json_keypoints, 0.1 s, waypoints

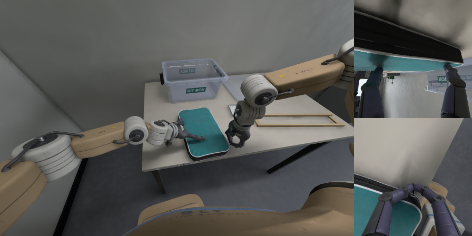R 314 -354 818, 3 -13 -99, -96 -26 1, 0, tips 0 -6 145, 0 7 146. L 425 -184 844, 35 -72 -60, 90 43 0, 126, tips 0 76 146, 0 -75 146. Base. Head -15 48. Camera 99 -21 1321, 65 -17 -74, -26 -97 0
{"right": {"points": [310.8, -338.2, 937.2, 323.6, -351.7, 818.3, 304.3, -357.0, 818.5], "thumb": [0.0, -5.9, 144.6], "index": [0.0, 6.5, 145.6]}, "left": {"points": [383.9, -96.8, 916.1, 491.1, -152.0, 844.1, 359.4, -215.2, 844.6], "thumb": [0.0, 75.5, 145.7], "index": [0.0, -75.4, 146.1]}, "base": [0.0, 0.0, 0.000], "head": [-0.260, 0.836]}

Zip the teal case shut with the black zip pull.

{"right": {"points": [353.0, -340.7, 938.0, 367.4, -351.6, 818.9, 348.8, -358.8, 819.0], "thumb": [0.0, 22.9, 124.2], "index": [0.0, -34.7, 112.8]}, "left": {"points": [383.9, -95.9, 905.6, 486.8, -153.2, 832.0, 359.7, -210.8, 831.6], "thumb": [0.0, 67.5, 147.7], "index": [0.0, -70.1, 148.2]}, "base": [-0.1, 0.6, -0.001], "head": [-0.248, 0.831]}
